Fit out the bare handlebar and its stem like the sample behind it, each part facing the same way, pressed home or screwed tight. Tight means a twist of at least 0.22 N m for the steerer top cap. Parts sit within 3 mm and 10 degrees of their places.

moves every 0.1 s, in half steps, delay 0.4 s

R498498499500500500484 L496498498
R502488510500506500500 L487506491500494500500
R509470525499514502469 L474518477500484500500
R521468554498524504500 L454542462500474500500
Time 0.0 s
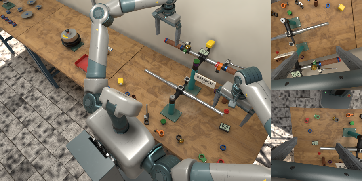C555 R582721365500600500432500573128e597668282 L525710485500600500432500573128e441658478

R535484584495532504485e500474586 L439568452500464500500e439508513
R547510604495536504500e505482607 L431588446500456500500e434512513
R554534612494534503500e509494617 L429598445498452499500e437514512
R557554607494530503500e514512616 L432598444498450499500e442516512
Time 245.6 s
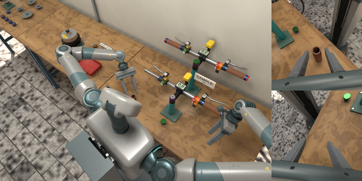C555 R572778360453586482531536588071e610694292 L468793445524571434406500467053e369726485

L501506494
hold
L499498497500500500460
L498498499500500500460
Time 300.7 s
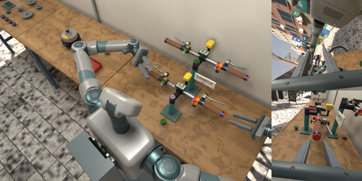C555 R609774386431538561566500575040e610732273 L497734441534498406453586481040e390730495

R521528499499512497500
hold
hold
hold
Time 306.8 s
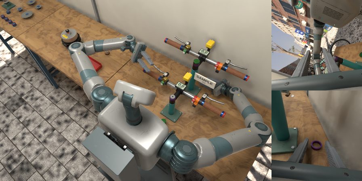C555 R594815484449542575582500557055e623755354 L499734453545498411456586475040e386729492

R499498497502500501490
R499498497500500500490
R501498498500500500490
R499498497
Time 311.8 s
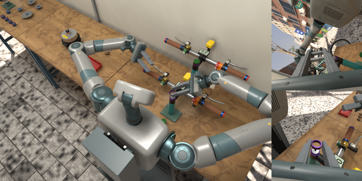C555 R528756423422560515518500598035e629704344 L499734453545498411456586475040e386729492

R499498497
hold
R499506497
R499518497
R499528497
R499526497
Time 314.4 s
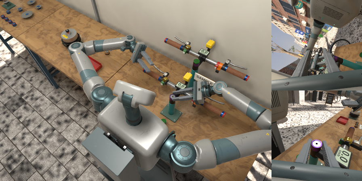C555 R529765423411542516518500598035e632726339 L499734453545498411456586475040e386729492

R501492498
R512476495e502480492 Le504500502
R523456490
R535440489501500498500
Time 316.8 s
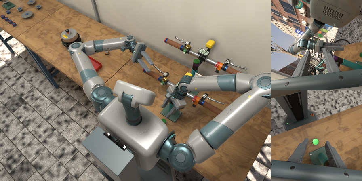C555 R516780404469595496463492593057e607679375 L499734453545498411456586475040e386729492

R497556505507482474500e415506575
R501542503506486480500e436510554
R502530501505490487500
R501518498502496492500
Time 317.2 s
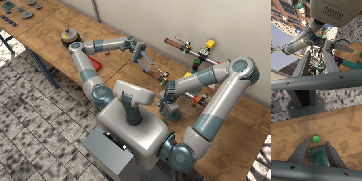C555 R515793405490599498449497586057e589676393 L499734453545497411456586475040e386729493

hold
R501502498501500498500
hold
hold
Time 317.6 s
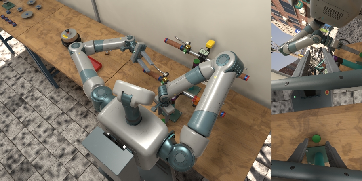C555 R515799406499600500443500582057e580677400 L499734453545498411456586475040e386729493

R500498496
R500512496
R500536496
R500554496
R501556498
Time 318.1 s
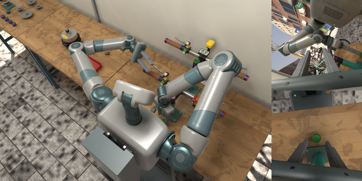C555 R515799406500600500443500582057e579677401 L499734453545498411456586475040e386729493

R499546497e495542522
R500534496e496530516
R500522496e494520511
hold
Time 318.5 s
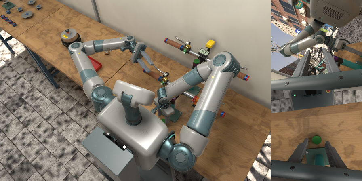C555 R515806406500600500443500582057e579685405 L499734453545498411456586475040e386729493

R499504497
hold
R499500497500500500460
R499498497500500500460
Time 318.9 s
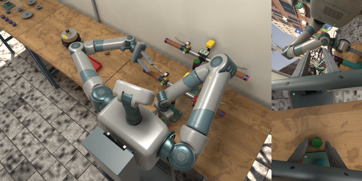C555 R515811406500600500443500582057e578688407 L499734453545498411456586475040e386729493

R500498496500500500460
R501498498500500500490
R501498498500500500490
R501498498500500500490
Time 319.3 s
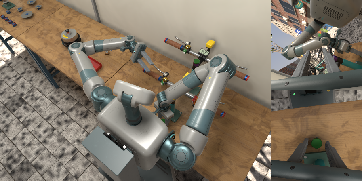C555 R515812406500600500443500582035e578689407 L499734453545498411456586475040e386729493

hold
hold
hold
hold
R500480496
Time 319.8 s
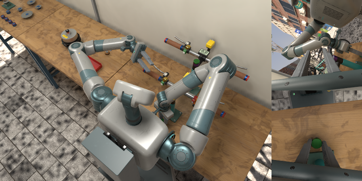C555 R515812406500600500443500582034e578689407 L499734453545498411456586475040e386729493

R499458497502498501500
R499430497502492501500
R499408497504486502500e507418452
R500390500503476504500e515406436
R499380502503468504500e524408424
R502374505503462504500e534422418
R507374508503458504500e542438416
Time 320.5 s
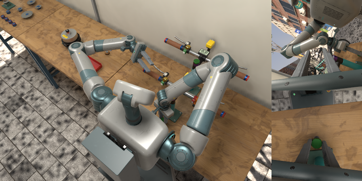C555 R515804406500600500441500581034e579680402 L499734453545497411456586475040e386729493

R512376515504456502500e544454419
R518378521502456501500e545470427
R525384529501456498500e543482439
R533390535499456497500e539494451
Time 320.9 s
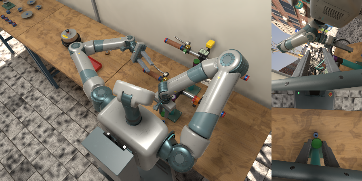C555 R515784407498600502427497569034e584665388 L499734453545497411456586475040e386729493

R544404546497458496500e536504465
R552422552497460496500
R551460549498466495500
R546496542498470495500
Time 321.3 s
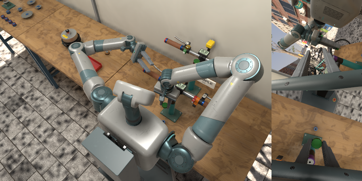C555 R518763411497600503412496547034e591660377 L499734453545497411456586475040e386729493

R531520527498478495500
R518528514499486497500
R505522503
hold
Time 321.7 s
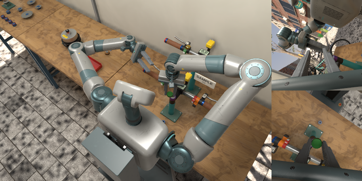C555 R526752420498600501404498526034e596664375 L499734453545498411456586475040e386729493

hold
hold
hold
R502512496
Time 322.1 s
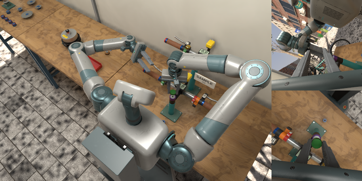C555 R529756423500600500402500518034e597667377 L499734453545497411456586475040e386729492

R502524496499500497500e496508512
R502530496e497510514
R502526496e498510512
R500520496e502510510
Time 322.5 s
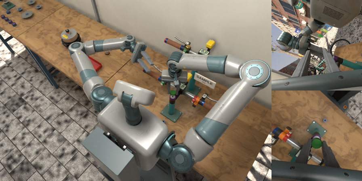C555 R529757423500600500402500518034e598667377 L499734453545498411456586475040e386729492

R500516496e503510508
Re502508505
hold
hold
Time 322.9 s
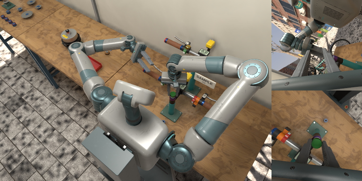C555 R529761423501600499402501518034e597669379 L499734453545497411456586475040e386729492

hold
R500506496
R500512496
R500512496
hold
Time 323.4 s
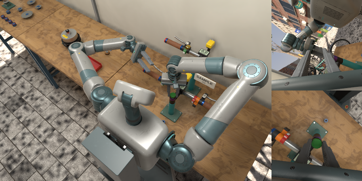C555 R529763423501600499402501518034e597670380 L499734453545497411456586475040e386729493

hold
R500502496500500500504
R500500496500508500500
R500500496500546500500e490484497
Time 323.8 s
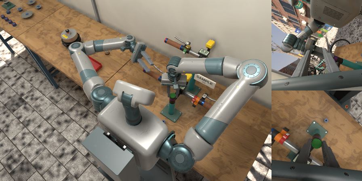C555 R529764423501600500402501518034e597670380 L499734453545498411456586475040e386729492

R500500496500590500500
R500500496500622500500e469452490
R500500496500634500500
R502500496501638498500e456442488
R502500496501638498500e450440487
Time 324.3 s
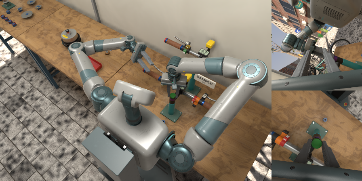C555 R529764423501600500408501540035e596668379 L499734453545497411456586475040e386729492

R502500496501640498500
R502500496501640498500e440440489
R502500496501640498500
R502500496501638498500e426438491
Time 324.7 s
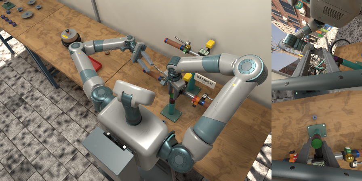C555 R529764423500600499464501593035e589658377 L499734453545497411456586475040e386729492

R501500494501638498500
R501500494499640497500
R501500494499640497500e406446494
R501500494499640497500
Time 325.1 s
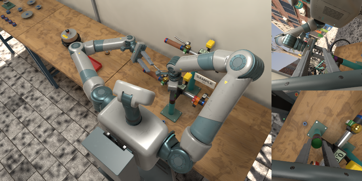C555 R529764423500600499545501589035e579648374 L499734453545497411456586475040e386729493

R501500494500638496500
R501500494500638496500
R501500494499638497500
R501500494499640497500
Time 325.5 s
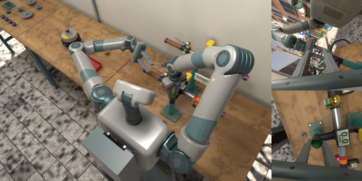C555 R529764423499600499596501528035e565638372 L499734453545497411456586475040e387729493

R501500494499638497500
R500500496499636497500e435490504
R500500496499632497500e461498505
R500498496499630497500e487502507
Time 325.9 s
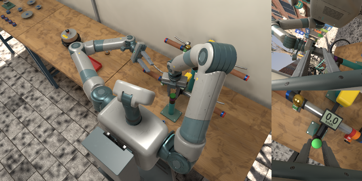C555 R529764423499600500586500448035e549632371 L499734453545497411456586475040e387729493

R500498496498596499500
R500498496498554499500e501504507
hold
R500498496498506499500
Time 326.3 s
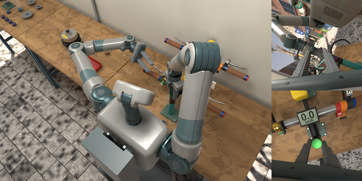C555 R529764423500600500523500403035e541630370 L499734453545498411456586475040e387730493

hold
hold
R500498496498500499511
hold
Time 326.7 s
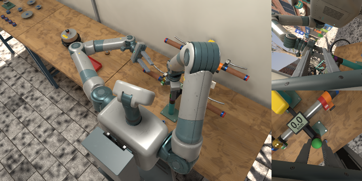C555 R529764423501600500500500400035e540630370 L499734453545497411456586475040e387730493

hold
hold
hold
Re513504505
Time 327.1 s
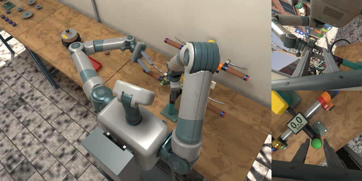C555 R529764423501600499499499400046e540630370 L499734453545498411456586475040e387729493

R500498496500482500500e543508504
R500496496499440502500e590522504
R500498496499400502500
R501498498501374503500e615540508
R501498498502364501500
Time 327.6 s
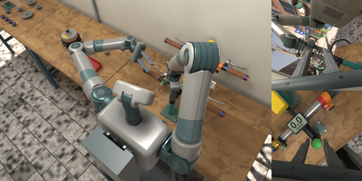C555 R529764423501600499500499400046e542631371 L499734453545497411456586475040e387729493

R499498497502362501500
R499498497500362500500
R499498497499362502500
R501500498499362502500
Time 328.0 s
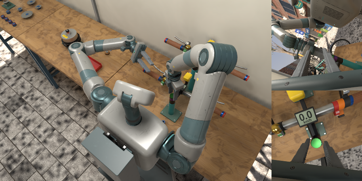C555 R529764422500600499554499416046e560636371 L499734453545498411455586475040e387729493

R501500498499362502500e578566518
R501500498500362500500
R499498497500362500500
R499498497499362502500e559566517
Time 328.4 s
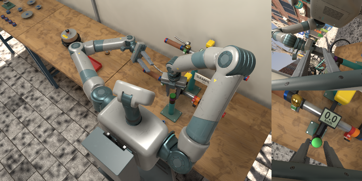C555 R529764422501600499599499483046e577646374 L499734453545498411456586475040e386729492

R500498496499362502500
R502500496499360502500
R500500496499360502500e543562518
R499500497499360502500
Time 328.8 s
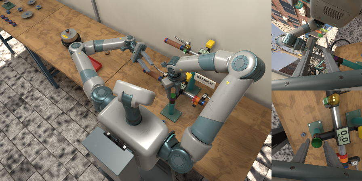C555 R529764423501600500579499561046e588656376 L499734453545498411456586475040e386729492

R499498497500362500500
R499498497500362500500e527558517
R502498496500362500500
R502500496500360500500e522552514
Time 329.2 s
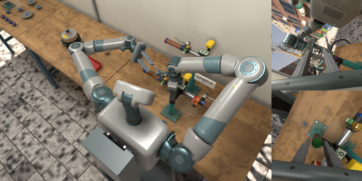C555 R529764422500600499509501600046e596667379 L499734453545498411456586475040e386729492

R500500496499360502500
R499500497499378502500
R499498497500420500500
hold
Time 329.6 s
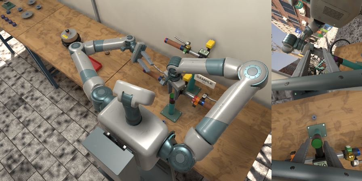C555 R529764423501600500433501574046e600676381 L499734453545498411456586475040e386730492

hold
R500500496500498500495
hold
R502500496500500500495
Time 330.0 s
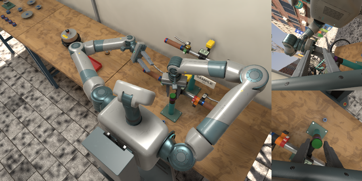C555 R529764423500600500402500520046e603683383 L499734453545498411456586475040e386729492

hold
R502498496500500500495
hold
R502498496500516500495e494490499
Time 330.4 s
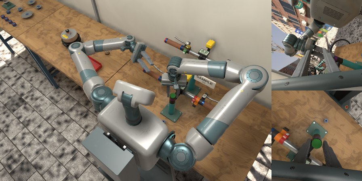C555 R529764422500600500401500517036e603683383 L499734453545498411456586475040e386729492

R501498498501556498500
R501498498501594498504
R501498498501620498500e481456493
R502498496501628498500
R502498496501630498500e474448489
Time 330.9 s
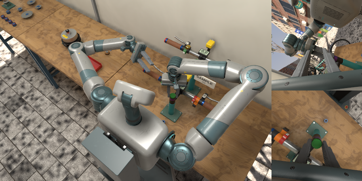C555 R529764422500600499402500522035e602681383 L499734453545497411456586475040e386729493

R502498496501630498500
R502498496501632498500e468446488
R503498495499632497500
R503498495499632497500e463444489
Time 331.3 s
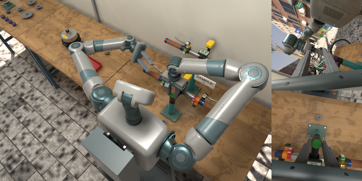C555 R529764423500600500438500578035e599674381 L499734453545497411456586475040e386729493

R503498495499630497500
R503498495499630497500e456442488
R504498493499630497500
R504498493499632497500
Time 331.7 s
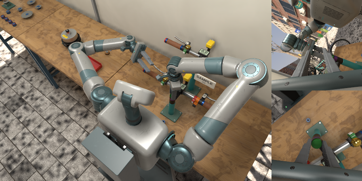C555 R529764423500600500510500599035e594665378 L499734453545497411456586475040e386729493

R504498493499632497500e440440489
R502498492499632497500
R502498492499630497500
R502498492499630497500
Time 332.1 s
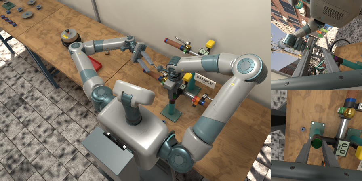C555 R529764423500600500576500565035e587655376 L499734453545497411456586475040e386729493

R502498492499630497500e418444493
R500498491499632497500
R500498491499632497500
R499496493499632497500
